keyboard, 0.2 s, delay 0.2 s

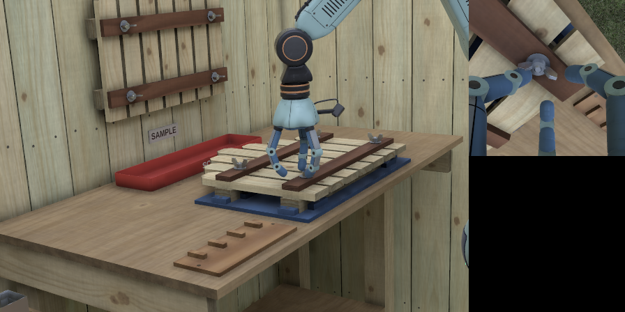R 111 378 1395, 0 100 0, -37 0 -93, 43, tips 0 -27 146, 27 15 147, -27 16 147. Base. Camera 467, -1 24 97, 100 6 0

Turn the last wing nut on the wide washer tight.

> z3
